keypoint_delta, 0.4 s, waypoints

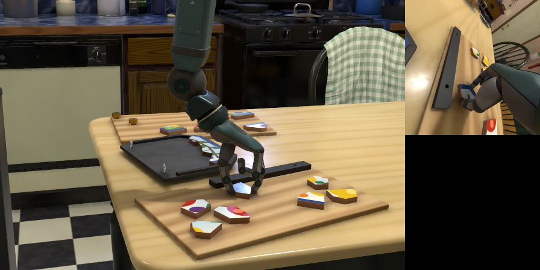R 88 426 1039, 0 98 -18, 100 0 0, 19, tips 16 24 124, 15 71 125, 6 44 65. Base. Camera 1198, 1 29 96, 100 -2 0

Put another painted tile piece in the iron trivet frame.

R485507527545482442513482456t500505499i500495499m500500500 B500500500
